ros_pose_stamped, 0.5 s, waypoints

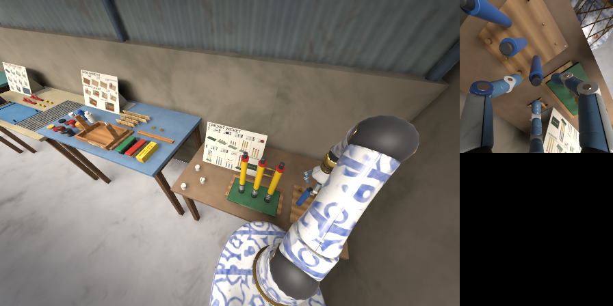R 417 -260 225, 0 0 -100, -4 100 0, 56, tips 0 -36 146, 32 18 147, -32 18 147. Base. Camera 18 153 918, 66 2 -75, 2 -100 0
pose: {position: {x: 0.4173, y: -0.2601, z: 0.2253}, orientation: {x: -0.019, y: 1.000, z: 0.001, w: 0.000}}
gripper: {position: 0.0563}
thumb: {thumb_x: 0.0000, thumb_y: -0.0358, thumb_z: 0.1463}
index: {index_x: 0.0315, index_y: 0.0177, index_z: 0.1467}
middle: {middle_x: -0.0317, middle_y: 0.0180, middle_z: 0.1465}
base: {forward: 0.0000, left: 0.0000, turn_left: 0.000}

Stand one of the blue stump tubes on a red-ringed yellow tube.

pose: {position: {x: 0.4199, y: -0.2600, z: 0.1887}, orientation: {x: -0.019, y: 1.000, z: 0.000, w: 0.001}}
gripper: {position: 0.0465}
thumb: {thumb_x: 0.0000, thumb_y: -0.0317, thumb_z: 0.1463}
index: {index_x: 0.0266, index_y: 0.0157, index_z: 0.1467}
middle: {middle_x: -0.0277, middle_y: 0.0160, middle_z: 0.1465}
base: {forward: 0.0001, left: 0.0001, turn_left: 0.000}
